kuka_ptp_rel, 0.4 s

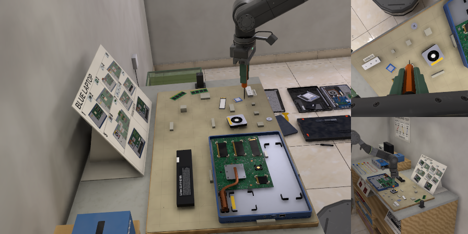R joints -20 33 84 1 64 17, 542 107 153, -1 1 -100, -5 100 1, 17. Torso joints 473. Base. Camera 226 1138 724, 42 -72 -55, -89 -44 -10

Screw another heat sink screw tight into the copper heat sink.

PTP_REL {A1 11.97, A2 1.62, A3 0.32, A4 -0.14, A5 -2.58, A6 -26.21}
GRIP(0.2)
